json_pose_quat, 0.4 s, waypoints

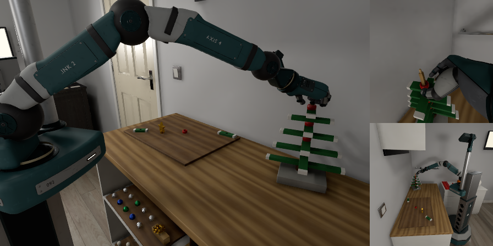R 726 470 1106, 15 72 -68, 98 -21 -1, 24, tips 15 20 124, 16 74 125, 6 43 74. Base. Camera 612 -340 1322, -34 87 -35, 93 35 -4
{"arm": {"position": [0.726, 0.470, 1.106], "rotation": [0.256, -0.712, -0.576, -0.311], "gripper": 0.024, "thumb": [0.015, 0.020, 0.124], "index": [0.016, 0.074, 0.125], "middle": [0.006, 0.043, 0.074]}, "base": [0.000, 0.000, 0.000]}

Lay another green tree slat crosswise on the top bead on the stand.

{"arm": {"position": [0.723, 0.415, 1.108], "rotation": [0.164, -0.690, -0.660, -0.248], "thumb": [0.016, 0.019, 0.124], "index": [0.015, 0.075, 0.125]}}
